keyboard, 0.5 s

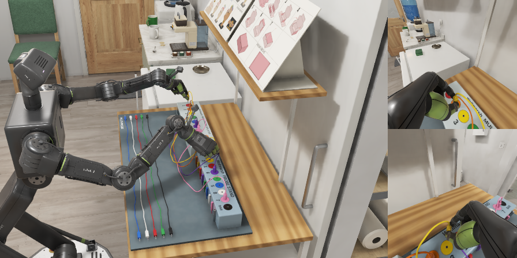R 103 1008 1397, 37 82 43, 76 0 -65, 0, tips 15 37 124, 17 58 126, 7 45 62, -10 43 56, -22 42 50. L -15 982 1829, 57 82 -4, -7 0 -100, 0, tips 15 -37 124, 16 -59 125, 7 -45 62, -10 -43 56, -22 -42 51. Base. Camera 1148, 1 54 84, 100 -2 0

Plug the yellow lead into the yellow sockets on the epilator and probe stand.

L> a1 f23 s1 thumb 0 2 1 index -1 -2 1
